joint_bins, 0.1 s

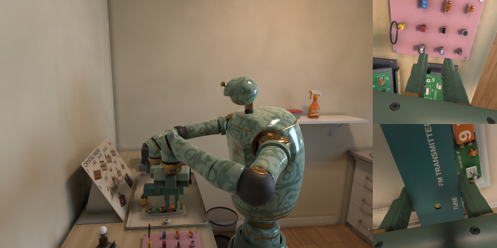R joints 89 9 -81 82 118 -117 -68, 512 0 99, -1 0 -100, 2 100 0, 58. L joints 99 62 -78 115 136 -124 -1, 453 295 185, 0 0 -100, -99 12 0, 20. Torso joints 266. Base. Camera 473 1008 605, -9 -98 -20, -100 9 0

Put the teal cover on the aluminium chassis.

128 127 128 128 127 128 127 122 128 128 128 128 128 128 128 47 128 128 128 128
